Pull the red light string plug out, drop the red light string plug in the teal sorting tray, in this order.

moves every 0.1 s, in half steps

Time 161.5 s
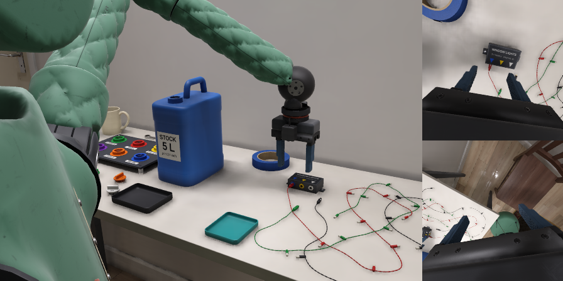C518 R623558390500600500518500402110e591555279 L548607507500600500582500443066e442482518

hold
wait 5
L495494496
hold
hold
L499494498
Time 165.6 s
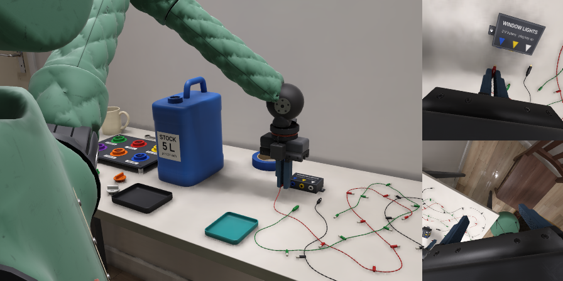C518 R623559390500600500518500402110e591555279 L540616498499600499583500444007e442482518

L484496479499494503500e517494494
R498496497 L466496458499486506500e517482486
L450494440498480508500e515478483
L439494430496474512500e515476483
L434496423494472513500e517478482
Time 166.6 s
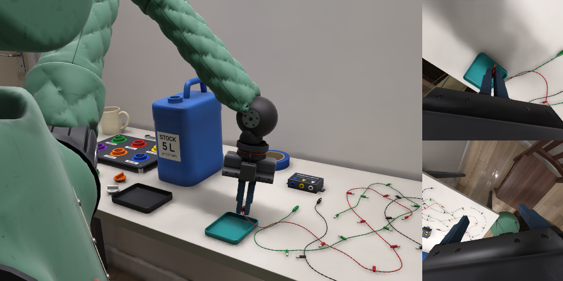C518 R623558390500600500518500402110e591555279 L510615464482598488598516484007e440472510

R500498496 L457506447496482509500
L475516468496490505500
L489516486
L495508496
L499502498
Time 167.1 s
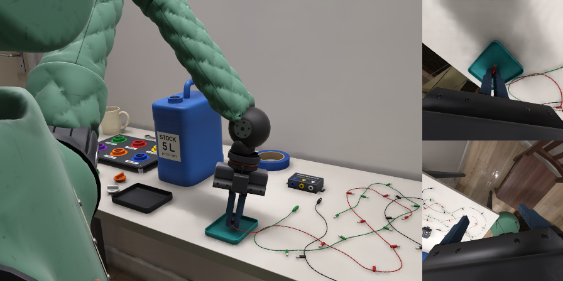C518 R623559390500600500518500402110e591555280 L506619458480597485598519491007e443472510

hold
L499496498
hold
L499496498500500500523
hold
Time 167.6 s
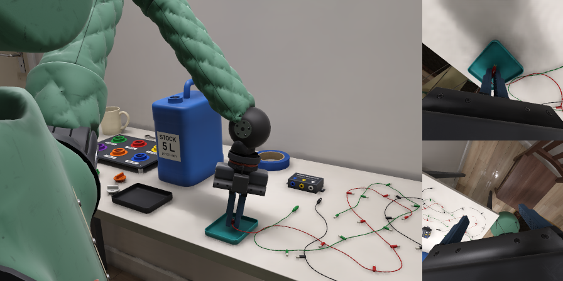C518 R623559389500600500518500402110e591555279 L506619458480597485598519491007e443472510

hold
hold
L499494498
L501480502
L505462504502500499511
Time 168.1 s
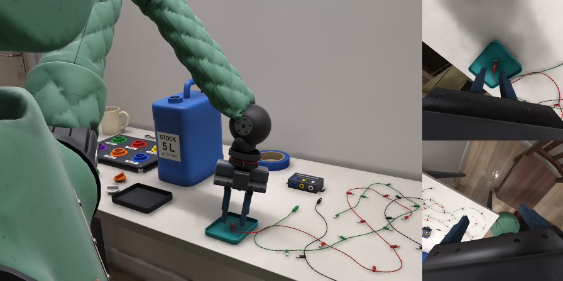C518 R623559390500600500518500402110e591555279 L506616458480597485598519490039e442472510

L509446506
L512434507500500500520e470488491
L513426509e460498500
L513424509500500500510e449526521
L510440508e465530523
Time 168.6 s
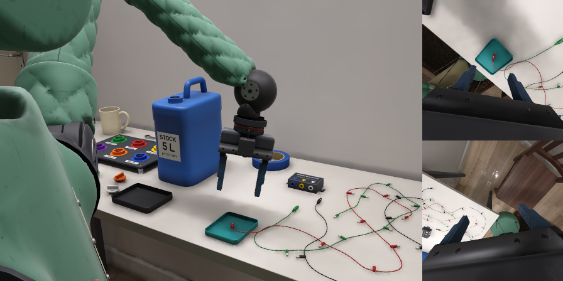C518 R623558389500600500518500402110e591555279 L510600460481597486598518491071e427470509

L506458506e488514510
L504478502
hold
L498496497
hold
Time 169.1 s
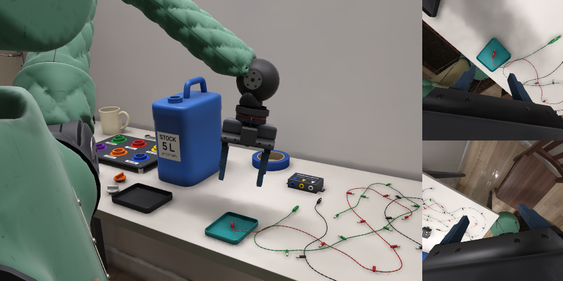C518 R623559389500600500518500402110e591555279 L511595461480597485598518491071e423471510

hold
hold
hold
hold
hold
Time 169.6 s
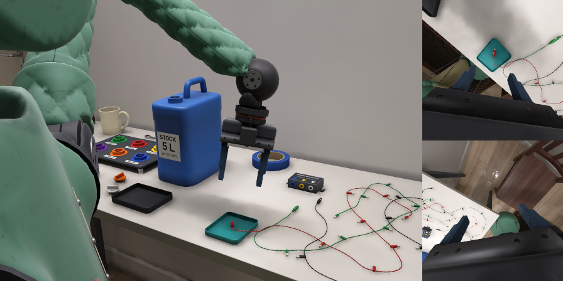C518 R623559390500600500518500402110e591555279 L511595461480597485598518491071e423471510

hold
hold
hold
hold
hold
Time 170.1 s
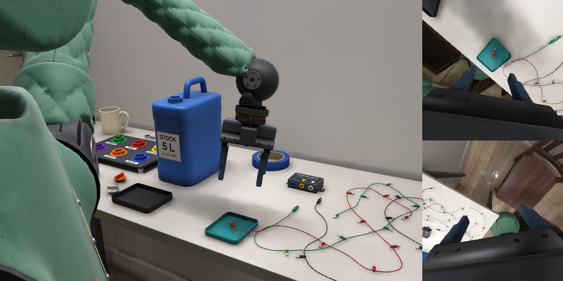C518 R623559390500600500518500402110e591555279 L511595461480597485598518491071e423471510

hold
hold
hold
hold
hold
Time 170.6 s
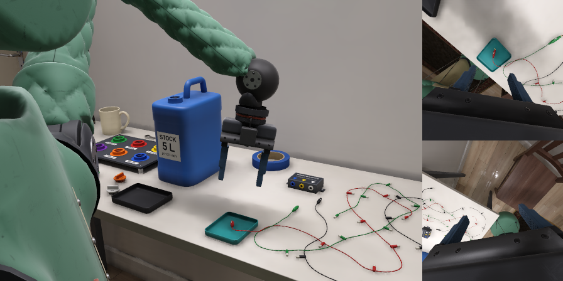C518 R623559390500600500518500402110e591555279 L511595461480597485598518491071e423471510

hold
hold
hold
hold
hold
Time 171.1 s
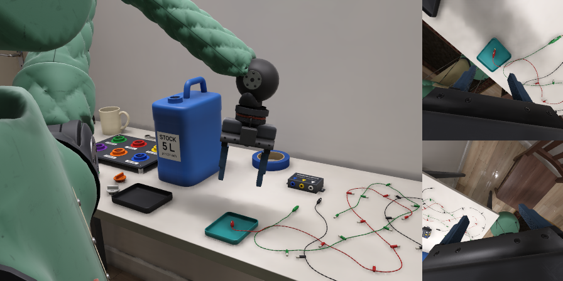C518 R623559390500600500518500402110e591555279 L511595461480597485598518491071e423471510

done
